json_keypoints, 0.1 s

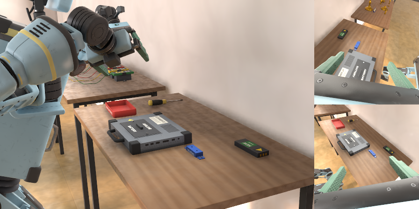R 269 -339 404, 58 59 -57, 81 -49 32, 110. L 443 159 383, 15 -78 -61, -99 -16 -4, 110. Base. Camera -49 -1324 584, 37 89 -28, 92 -39 -5
{"right": {"points": [199.8, -409.9, 471.5, 216.4, -307.4, 382.8, 321.9, -370.9, 424.5]}, "left": {"points": [424.6, 252.9, 456.2, 378.6, 148.9, 380.8, 506.8, 169.8, 385.9]}, "base": [0.0, 0.0, 0.000]}

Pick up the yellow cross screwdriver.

{"right": {"points": [198.9, -409.8, 471.9, 215.4, -307.4, 383.2, 320.9, -370.9, 424.9]}, "left": {"points": [423.6, 253.0, 456.7, 377.7, 148.9, 381.4, 505.9, 169.9, 386.5]}, "base": [30.0, 26.7, -0.019]}
